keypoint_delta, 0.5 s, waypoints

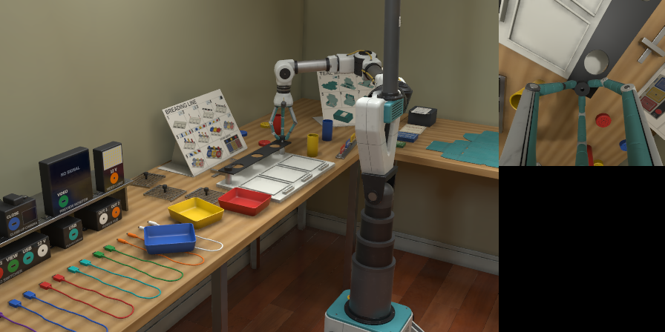R 148 847 2592, 0 100 1, -84 0 54, 25, tips 0 -18 198, 17 10 198, -16 10 198. Base. Camera 1794, 0 35 93, 100 0 0

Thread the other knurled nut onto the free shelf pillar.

R498501502487499507512500491t500515496i475488490m526488490 B500500500
